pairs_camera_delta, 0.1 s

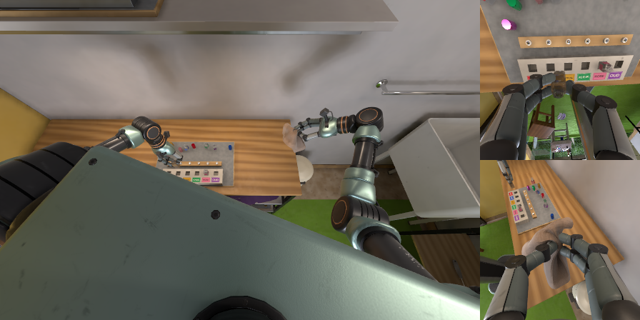R 245 -123 697, -73 0 68, 37 -84 40, 0, tips 0 -12 144, 12 6 146, -12 6 147. L -308 8 782, 7 50 86, 99 3 -10, 14, tips 0 15 145, 12 -15 146, -12 -17 147. Base. Head 22 64. Camera 865, 0 -43 -90

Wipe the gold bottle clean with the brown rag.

R: position x=+0 y=+0 z=+0 rotation rx=-0.1 ry=+0.0 rz=+0.1 grip=+1 thumb thumb_x=+0 thumb_y=+28 thumb_z=-17 index index_x=+0 index_y=-23 index_z=-13 middle middle_x=+0 middle_y=-24 middle_z=-15 | L: position x=+50 y=-18 z=-3 rotation rx=-1.6 ry=+0.8 rz=-5.3 grip=-14 thumb thumb_x=+0 thumb_y=-19 thumb_z=-9 index index_x=+0 index_y=+14 index_z=-6 middle middle_x=+0 middle_y=+18 middle_z=-7 | head pan=-0.1 tilt=+0.0
